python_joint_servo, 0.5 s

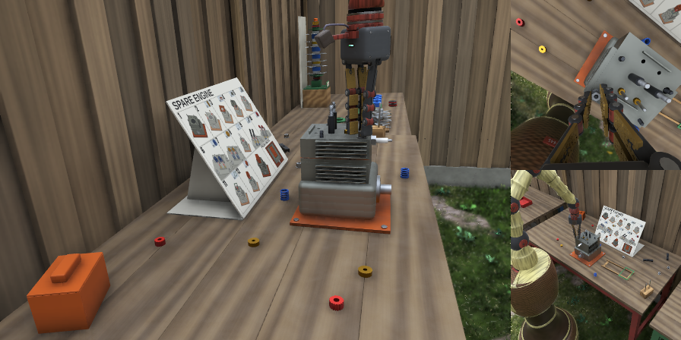R joints 1 5 36 106 0 33 143, 491 -6 203, 0 0 -100, 58 -81 0, 15. Torso joints 271. Base. Camera 446 755 381, 32 -89 -33, -95 -31 -7
arm.servo_j([0.018, 0.081, 0.635, 1.852, 0.006, 0.570, 2.497])
arm.gripper.move(0.015)
torso.move(0.271)
base.move(0.000, 0.000, 0.000)

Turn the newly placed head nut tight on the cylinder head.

arm.servo_j([0.016, 0.081, 0.633, 1.850, -0.002, 0.577, 2.881])
arm.gripper.move(0.030)
